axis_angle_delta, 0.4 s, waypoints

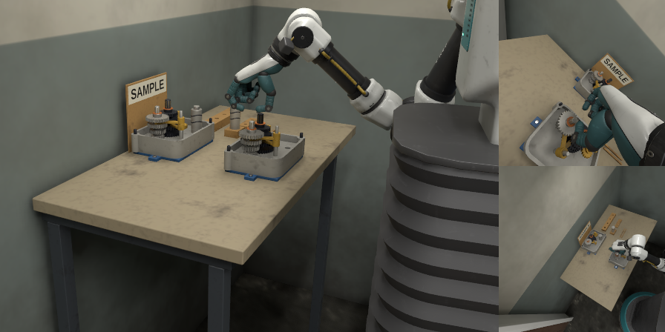R 466 -290 933, 0 0 -100, 100 3 0, 14, tips 17 27 106, 17 67 108, 7 43 74, -10 40 66, -22 39 59. Base. Camera 186 857 1261, 22 -91 -36, -97 -25 4

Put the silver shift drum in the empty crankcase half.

position: 0.0 0.0 0.2; rotation: 0.52 0.85 -0.11 0.5; gripper: 1.4; thumb: 0.0 -0.1 0.0; middle: 0.0 0.0 0.0; ring: 0.0 0.0 0.0; little: 0.0 0.0 0.0
base: 0.0 0.0 0.0
